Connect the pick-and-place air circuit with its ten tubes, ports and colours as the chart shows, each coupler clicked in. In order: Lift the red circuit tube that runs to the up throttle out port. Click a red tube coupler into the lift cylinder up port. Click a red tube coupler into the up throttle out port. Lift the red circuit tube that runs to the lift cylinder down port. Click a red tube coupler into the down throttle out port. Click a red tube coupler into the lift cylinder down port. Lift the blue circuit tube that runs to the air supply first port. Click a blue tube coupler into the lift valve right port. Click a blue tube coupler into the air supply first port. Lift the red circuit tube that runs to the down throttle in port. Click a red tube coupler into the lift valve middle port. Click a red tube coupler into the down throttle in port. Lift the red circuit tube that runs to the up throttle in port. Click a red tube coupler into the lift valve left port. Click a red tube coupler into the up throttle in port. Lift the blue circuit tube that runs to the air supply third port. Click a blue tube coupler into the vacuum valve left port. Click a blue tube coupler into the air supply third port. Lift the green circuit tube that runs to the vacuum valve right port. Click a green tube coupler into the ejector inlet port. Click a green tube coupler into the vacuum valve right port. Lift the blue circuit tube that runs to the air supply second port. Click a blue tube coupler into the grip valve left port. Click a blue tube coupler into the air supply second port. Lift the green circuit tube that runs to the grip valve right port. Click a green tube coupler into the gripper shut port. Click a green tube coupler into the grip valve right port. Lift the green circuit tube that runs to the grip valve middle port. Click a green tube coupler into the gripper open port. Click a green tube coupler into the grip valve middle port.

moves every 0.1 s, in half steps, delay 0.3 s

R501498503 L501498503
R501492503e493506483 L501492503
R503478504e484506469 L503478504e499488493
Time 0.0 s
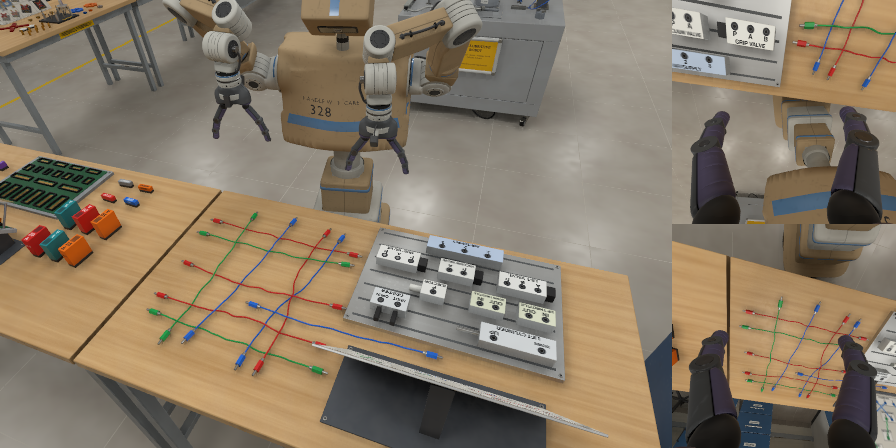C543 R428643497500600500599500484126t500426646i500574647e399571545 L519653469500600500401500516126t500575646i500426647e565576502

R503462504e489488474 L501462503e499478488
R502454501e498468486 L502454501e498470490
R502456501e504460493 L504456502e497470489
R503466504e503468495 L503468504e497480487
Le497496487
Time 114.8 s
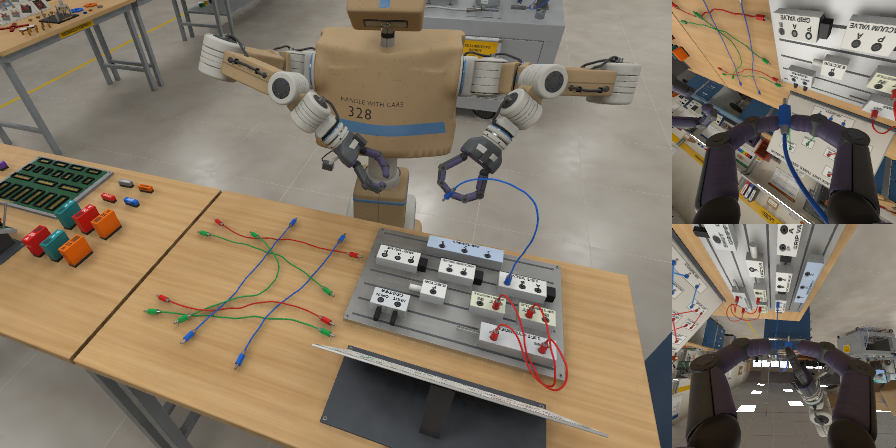C543 R518646443569569480528500596026t500478630i500521630e425587493 L561653434441574467579545459007t500513630i500489630e653606476

R403530540508500520500 L572572512482532470500
R401532539508502520500 L570574513484532469500
R404532538506502519500 L566576511488534471500
R404532538507500517500e467498542 L563576510490536472500
R404532538507500517500 L549572505490532475500
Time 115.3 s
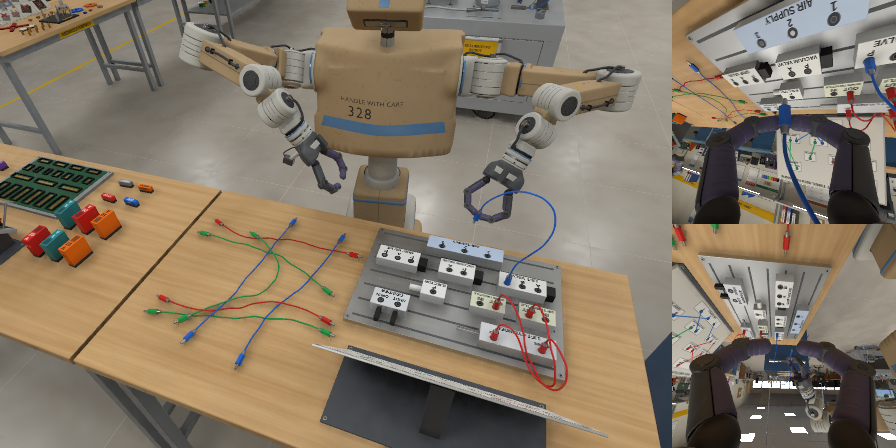C543 R492654453557580483530499595026t500478630i500521630e413585506 L581674436453583469572515432007t500513630i500489630e661614485

R404532538506502519500 L533562501492526480500e497508492
R402536537506502519500e467520533 L513552497496516487500
R404536538506502519500e467534530 L497538496498506495500
R404536538508502520500e469534529 L494520499
R407532537506502519500e475530527
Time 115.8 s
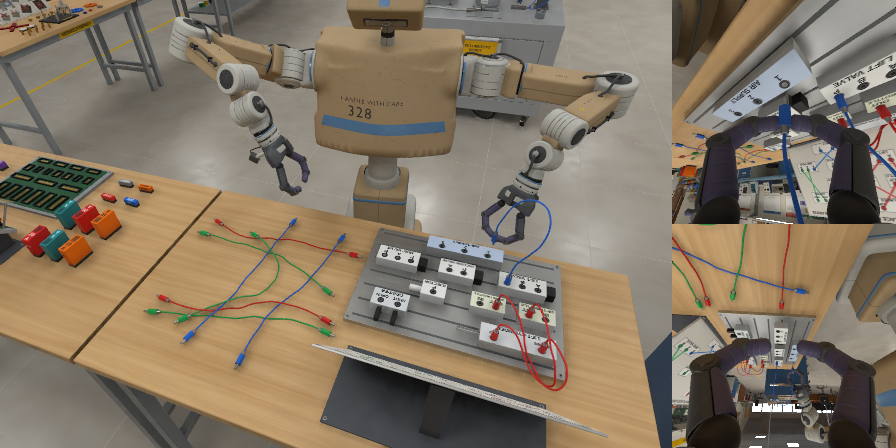C543 R466664463544589486531499595026t500478630i500521630e403587518 L593692437462589474553498415007t500513630i500489630e662618487

R406536539506500519500e476532528
R406536539506500519500
R404536538508502520500
R407536536508502520500
R407538537505502521500
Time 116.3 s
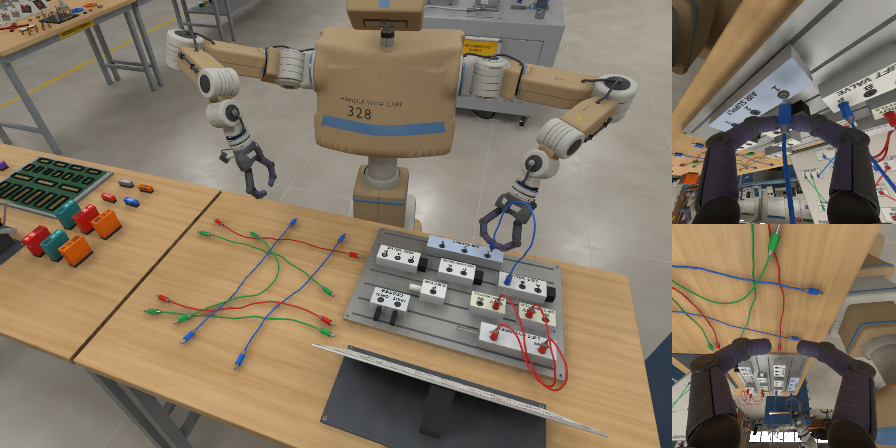C543 R441674473530595491532499595026t500478630i500521630e394597528 L592695437462589474553498415007t500513630i500489630e661619486

R405538537505502521500
R405540537506502519500
R409540537506502519500e492516520
R409542537505502521500e493516519
R413544534506502519500
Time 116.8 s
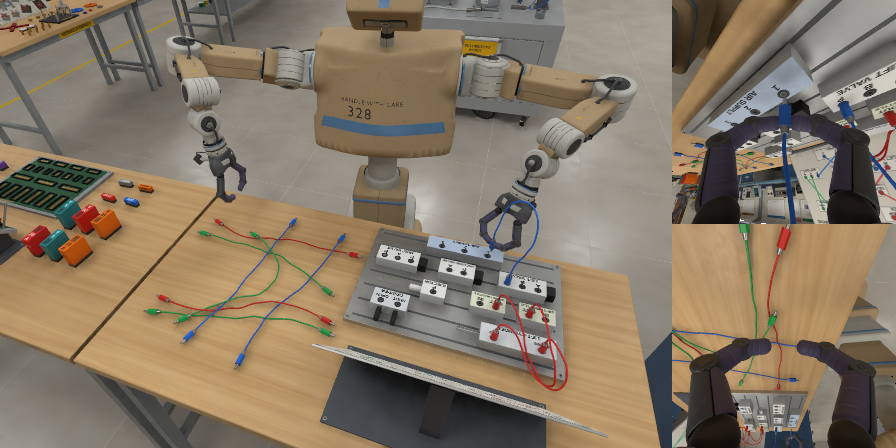C543 R416685483515599496534499594026t500478630i500521630e390604536 L592695436462589474553498415007t500513630i500489630e661619486

R431550530505502516500
R453548521503502513500e495526504
R476530512e498522499
hold
R499498502
